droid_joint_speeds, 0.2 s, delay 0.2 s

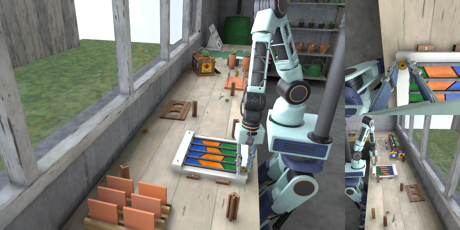R joints -17 22 45 140 -36 29 -14, 195 259 68, 1 -1 -100, 96 27 1, 25. Torso joints 384. Base. Camera 243 1169 708, 24 -87 -43, -96 -27 1

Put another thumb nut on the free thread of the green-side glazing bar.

[-0.43, -0.11, -0.52, 0.00, 0.49, -0.11, 1.67, 0.87, 0.000, 0.000, 0.000, 0.00]
